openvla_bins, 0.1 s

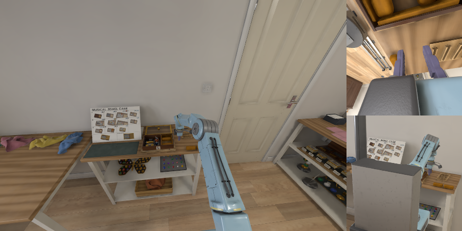R 48 190 950, -1 83 56, -11 -56 82, 36. Base. Camera 1534, 0 -85 -52

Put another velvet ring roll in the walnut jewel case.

145 133 126 128 128 128 128 128 128 128
